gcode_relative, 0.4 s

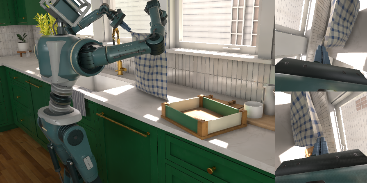R 590 -173 433, 67 33 -67, 71 0 71, 2. L 596 157 433, 66 -34 -67, -71 2 -70, 2. Base. Camera -622 -1368 545, 62 74 -27, 76 -65 -4

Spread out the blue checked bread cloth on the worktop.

T1 G91 G1 X81.1 Y-0.7 Z47.8 A-0.7 B-12.3 C0.5 S1.2
T2 G91 G1 X80.2 Y-0.6 Z46.9 A-0.4 B-12.5 C-0.3 S0.0
